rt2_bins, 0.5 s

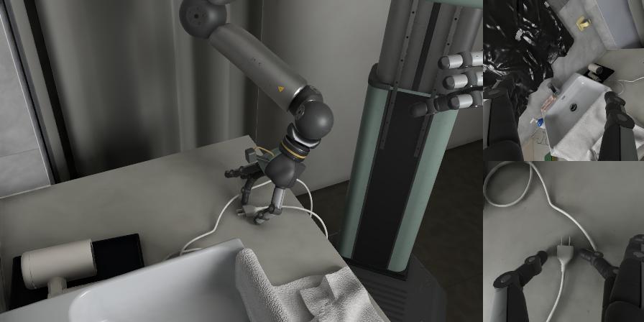R 358 -266 18, 37 -40 -84, -71 -71 2, 48, tips 0 -34 144, 23 99 132, 0 32 147, -23 103 129. L 509 22 453, 43 -88 -19, -68 -17 -71, 126, tips 0 75 145, 23 -74 147, 0 -74 147, -23 -74 147. Camera 1114 -13 798, -73 -27 -63, -36 93 1

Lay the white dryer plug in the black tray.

0 129 125 131 128 128 128 188 128 132 128 128 128 128 128 121 128 128 128 128 128 128 128 128 128 128 0 128 128 128 128 128 128 128 128 128 128 128 128
